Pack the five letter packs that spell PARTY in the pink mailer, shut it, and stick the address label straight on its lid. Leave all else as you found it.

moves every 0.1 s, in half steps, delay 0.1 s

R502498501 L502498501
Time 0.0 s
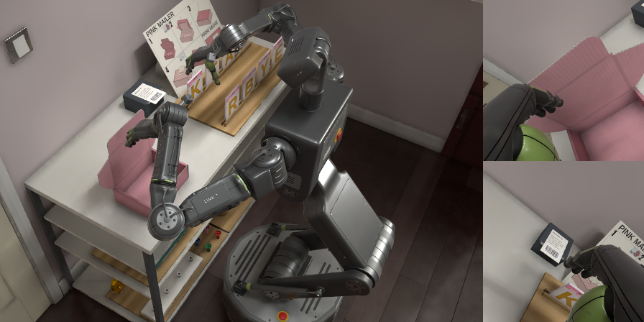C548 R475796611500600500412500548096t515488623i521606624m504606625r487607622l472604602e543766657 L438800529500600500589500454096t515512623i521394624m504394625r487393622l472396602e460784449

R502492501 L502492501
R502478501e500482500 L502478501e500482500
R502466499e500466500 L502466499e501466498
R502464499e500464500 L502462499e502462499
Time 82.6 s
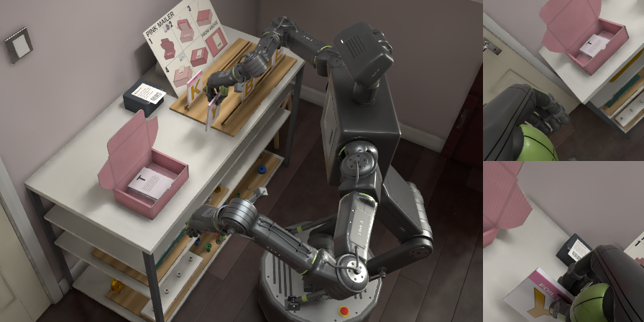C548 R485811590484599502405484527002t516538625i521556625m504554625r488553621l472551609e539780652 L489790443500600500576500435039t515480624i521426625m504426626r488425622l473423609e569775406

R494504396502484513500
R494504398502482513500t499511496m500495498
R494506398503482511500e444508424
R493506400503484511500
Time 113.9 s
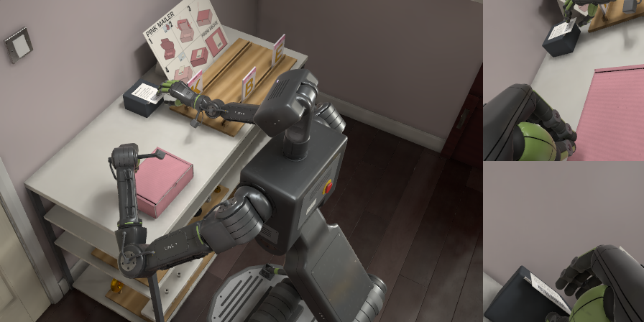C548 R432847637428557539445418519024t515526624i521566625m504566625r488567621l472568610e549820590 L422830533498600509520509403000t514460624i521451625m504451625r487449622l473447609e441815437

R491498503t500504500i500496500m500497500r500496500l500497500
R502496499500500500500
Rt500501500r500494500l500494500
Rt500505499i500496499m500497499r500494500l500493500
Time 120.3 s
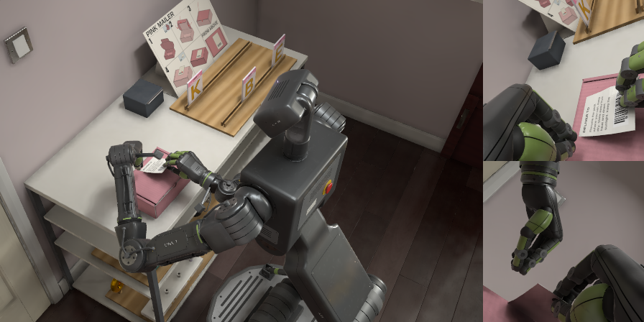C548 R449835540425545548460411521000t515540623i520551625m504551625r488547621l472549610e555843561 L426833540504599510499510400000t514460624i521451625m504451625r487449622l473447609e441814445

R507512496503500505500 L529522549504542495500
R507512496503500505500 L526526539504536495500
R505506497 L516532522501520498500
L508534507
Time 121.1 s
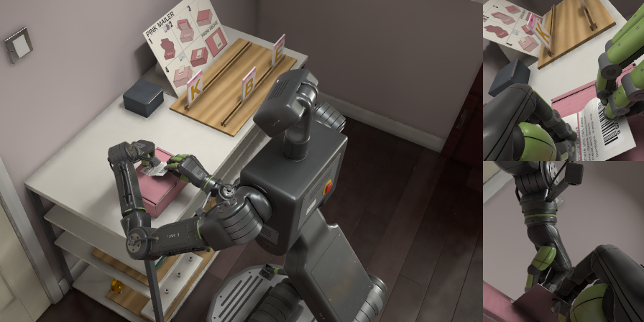C548 R450837540424542549462409519000t515539623i520550625m504551625r488547621l472549610e556843560 L431844549505599513474514405000t514460624i521451625m504451625r487449622l473447609e444818452

L505516497t501485494i500504497m500503498
L502516499499500502500t502479491i499508496m500505498
L502512501m500505498
hold
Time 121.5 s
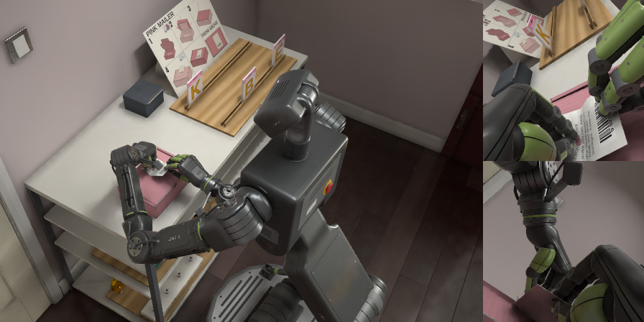C548 R450837540424542549462409519000t515539624i520550625m504551624r488547621l472549610e556843560 L431844548502599515473515405000t514455622i523451625m504452624r487449622l473447609e444818451

Rt501506498i500495498m500498499 Lt503483492
Rt500502500i500498500m500499500 Lt503482492i498509496
R502496501t500499500i500501500m500501500r500501500l500501500
R502494501t500497500i500504500m500503500r500504500l500504500 Lt503482493
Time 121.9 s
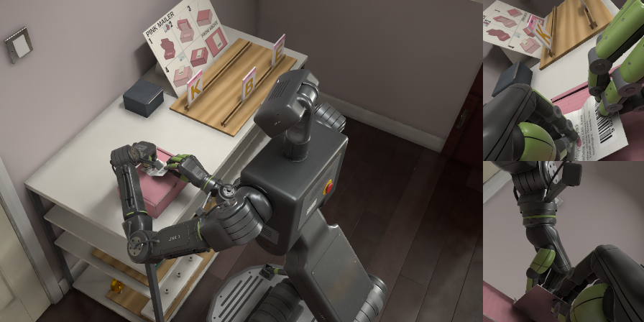C548 R450837540424542549462409519000t515538624i520551626m504551625r488547621l472549610e556843560 L431844549502599515473515405000t514455622i523451625m503452624r487449622l473447609e444818451

R499494502t500495500i500506500m500506500r500506500l499505500 L502510499i497509496
R499494502t500482500i500523499m500518501r500518501l500524500
R499492502t500479499i500523499m500516500r500522501l500521500 Lt503483492
R499492502t500479499i501517498m500514500 Lt503482492i497511495m501504498
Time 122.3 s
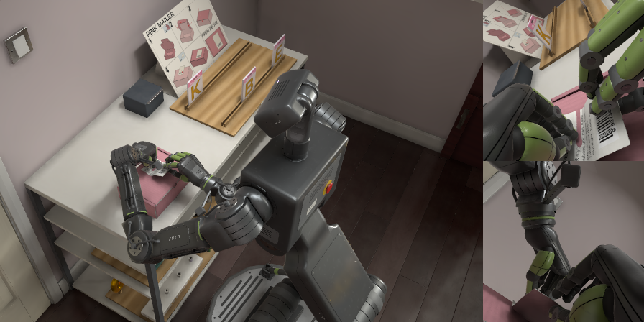C548 R449836540424542549462409519027t515524624i520565626m504566625r488563622l471568610e555843560 L431845549502599515473515405000t514453622i523450625m503452624r487449622l473447609e444818451

R499492502t500485498r500510500l501507499
R498492501t500491499
R498492501t499496500
R499492502t499501501
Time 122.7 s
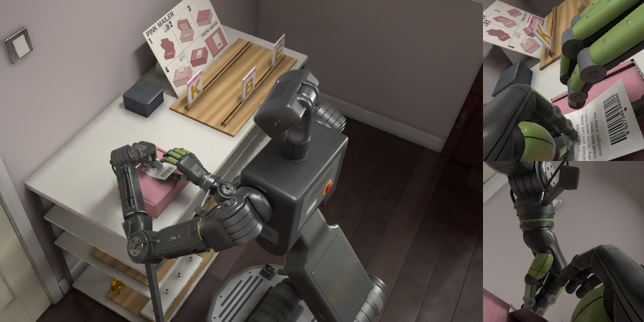C548 R449835540424542549462409519047t515510623i521572625m504572625r488573622l472575609e555843560 L431845549502599515473515405000t514453622i523450625m504451624r487449622l473447609e444818451

R499492502t500504501
R499492502t500506501
R499492502t500506501
Rt500506501
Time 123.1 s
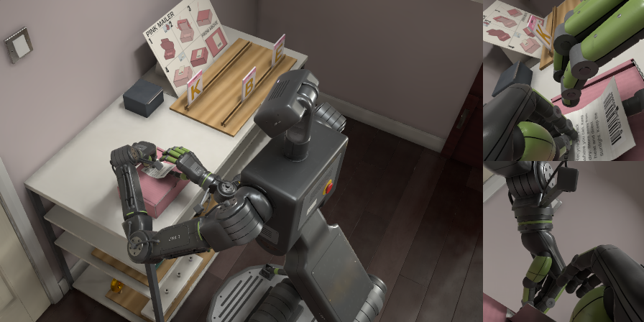C548 R448833541424542549462409519043t515514624i521572625m504572625r488573622l472575609e554843561 L431845549502599515473515405000t514453622i523450625m504451624r487449622l473447609e444818451

R502498499t500505500
Rt500504500
R504498499t500503500
R504498499
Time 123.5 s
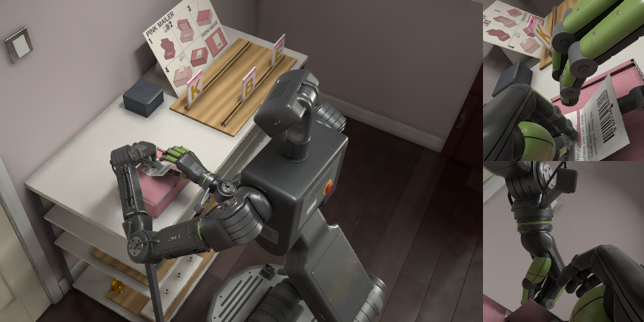C548 R448833540424542549462409519038t515519624i521572625m504572625r488573622l472575609e554843560 L431845549502599515473515405000t514453622i523450625m504451624r487449622l473447609e444818451

R505498497
hold
R505496497
hold
R505496497
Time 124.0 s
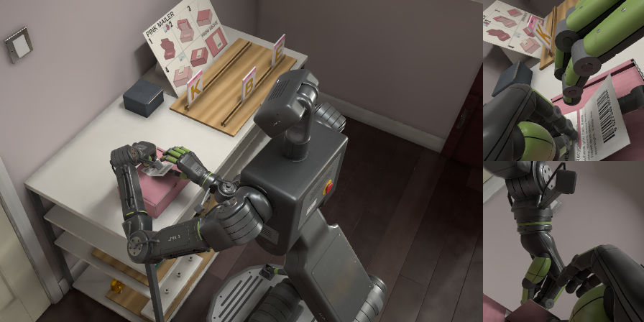C548 R449833540424542549462409519038t515519625i521572625m504572625r488573622l472575609e554843560 L431845549502599515473515405000t514453622i523450625m504451624r487449622l473447609e444818451

R507496498
hold
R507496498
Rt500503499
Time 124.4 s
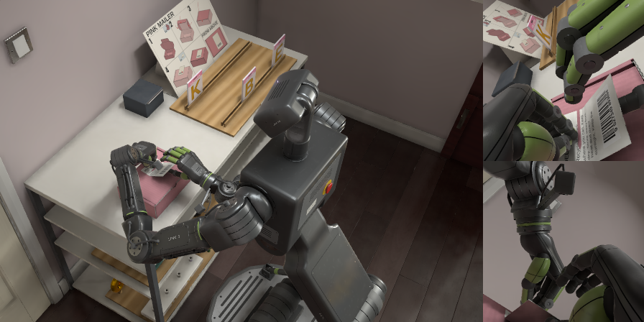C548 R449833540424542549462409519039t515518625i521572625m504572625r488573622l472575609e555843560 L431845549502599515473515405000t514453622i523450625m504451624r487449622l473447609e444818451

R507496496t500502499e499498504
R510498495t500502500
R512498495
R514498494
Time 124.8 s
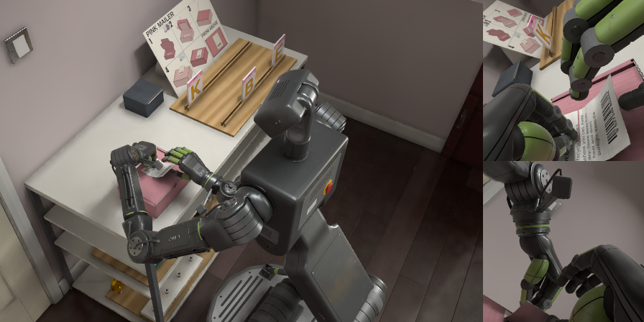C548 R451833539424542549462409519036t515521624i521572625m504572625r488573622l472575609e555843561 L431845549502599515473515405000t514453622i523450625m504451624r487449622l473447609e444818451

R517498491
R520496489
R522496488t500499500
R522496488
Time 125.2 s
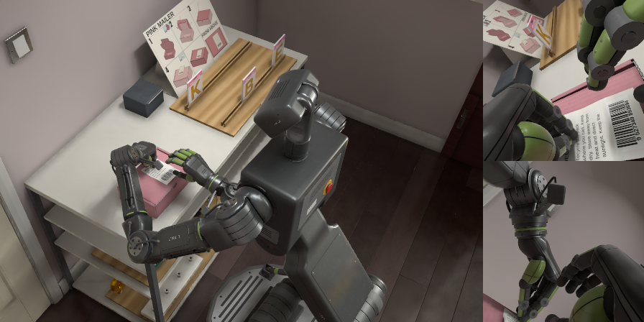C548 R455832536424542549462409519035t515522624i521572625m504572625r488573622l472575609e558844560 L431845549502599515473515405000t514453622i523450625m504451624r487449622l473447609e444818451

R515496492
R507498498
hold
hold
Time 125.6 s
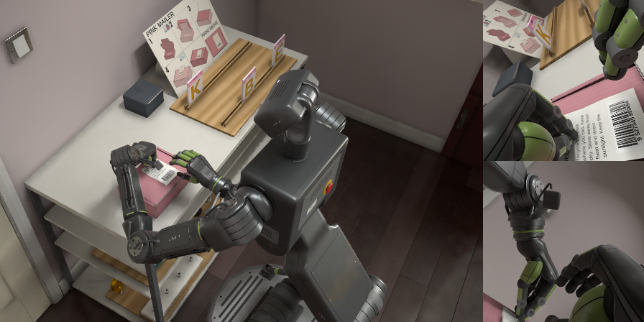C548 R457832535424542549462409519036t515521624i521572625m504572625r488573622l472575609e559844559 L431845549502599515473515405000t514453622i523450625m504451624r487449622l473447609e444818451

hold
hold
R499500502
hold
R500500500
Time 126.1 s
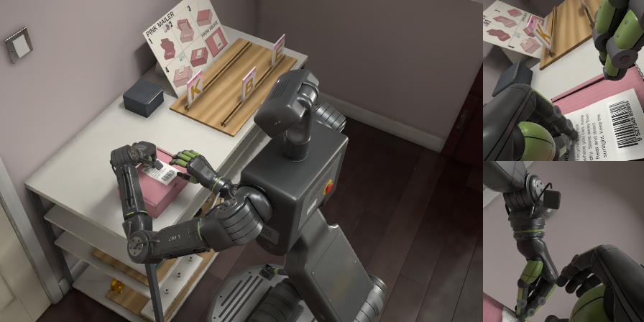C548 R457832535424542549462409519036t515521624i521572625m504572625r488573622l472575609e559844559 L431845549502599515473515405000t514453622i523450625m504451624r487449622l473447609e444818451

hold
hold
hold
R531486516m500501500 L502498499
R560474531t500499500i500501500m500502500r500501500l500501500e547490539 L509490497
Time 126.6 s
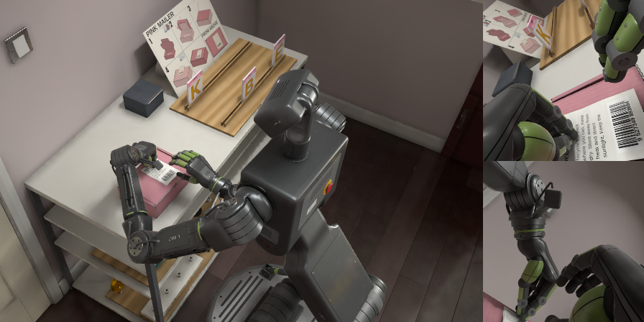C548 R459831536424542549462409519036t515521624i521572625m504572625r488573622l472575609e561844560 L431844548503599514473514405000t514453622i523450625m504450624r487449622l473447609e444818451

R559472539e547484546 L540490485
R544476541t500498500i500502500m500502500r500502500l500502500 L564494474
R533480542 L549508477
R529482540t500498500i500502500m500502500r500502500l501502500 L517516491
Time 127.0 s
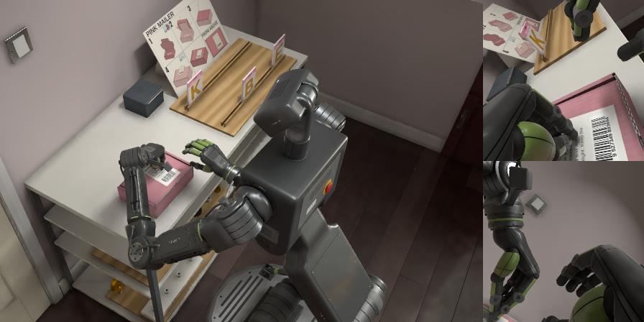C548 R469826546424542549462409519040t515519624i521574625m504574625r488575622l472577609e571840570 L441844545502599514473514405000t514452622i523450625m504450625r487449622l473447609e446821446

R529482542 L502502501
R530480545t500498500i500502500m500502500r500502500l500502500 L505488497
R530480545t500498500e532468539 L531488480t503491497i497508497m501503499
R528480540 L555494464t501500500i498503499m500501500
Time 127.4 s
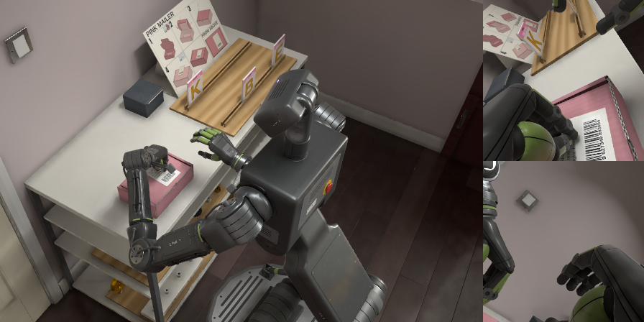C548 R475822555424542549462410519043t515518624i521576625m504576625r487577622l472579609e578834578 L443844543502599514473514405000t514453622i523449625m504450625r487449622l473447609e446822444

R518486522 L544508472t501502500i499502499m500501500
L516516488t501502500i500502499m499500500
L501504498
L501488502t501496499i499504499m500501500
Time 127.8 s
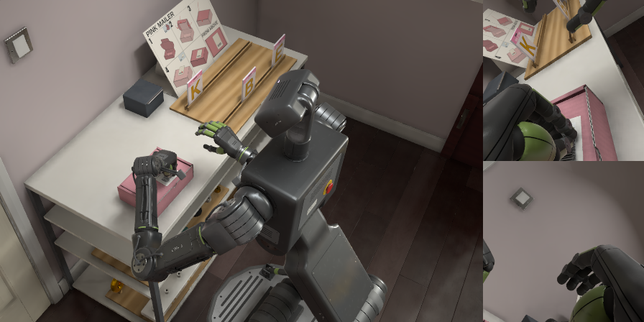C548 R478821558424542549462409519045t515517624i521576625m504577625r487577622l472579609e581832581 L449845540502599514473514405000t514456623i522448626m503450625r487449622l473447609e448824440

L513486521t502488495i498509497m501503498
L522494536t503481491i498513495m501506497
L517508526
L506516508t504482492i497512494
